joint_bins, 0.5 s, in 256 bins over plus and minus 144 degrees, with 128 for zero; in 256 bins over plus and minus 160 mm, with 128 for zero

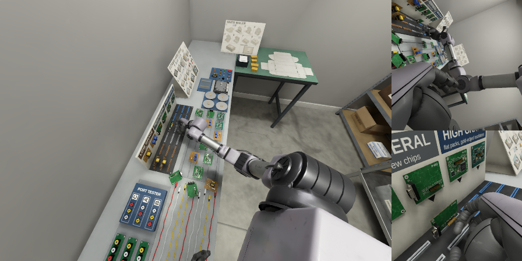R joints 6 21 84 20 -41 60, 578 -406 45, 44 49 -75, 69 -72 -7, 9, tips 15 29 108, 22 63 110, 5 44 74, -11 40 66, -27 37 59. L joints -52 23 141 109 -74 12, 66 53 235, -60 -77 22, -75 64 19, 96, tips 15 12 123, 26 -105 124, 5 -106 125, -16 -106 122, -40 -102 103. Torso joints 563. Base. Head -57 57. Camera 198 -59 805, 29 -46 -84, -84 -54 0

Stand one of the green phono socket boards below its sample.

125 139 135 148 113 87 23 128 128 128 128 128 128 128 128 128 128 128 128 128 128 128 128 128 128 128 128 128 255 128 128 128 128 128 128 128 128 128 128 128 128 128 128 128 128 128 128 128 128 128
